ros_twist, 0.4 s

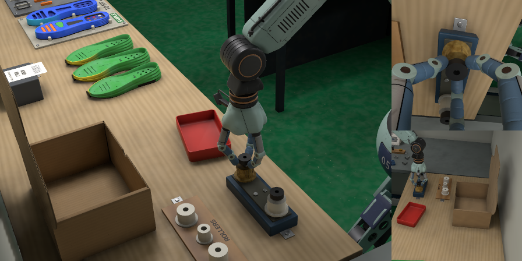R 461 -49 91, 0 0 -100, -94 35 0, 26, tips 0 -21 147, 19 10 147, -17 10 147. Camera 953 822 876, -33 -75 -57, -90 44 -7

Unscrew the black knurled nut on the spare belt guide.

twist: {linear: {x: 0.000, y: -0.002, z: 0.001}, angular: {x: -0.02, y: 0.01, z: -1.57}}
gripper: {position: 0.034}
thumb: {thumb_x: 0.000, thumb_y: -0.011, thumb_z: 0.001}
index: {index_x: 0.008, index_y: 0.004, index_z: 0.000}
middle: {middle_x: -0.010, middle_y: 0.004, middle_z: 0.001}
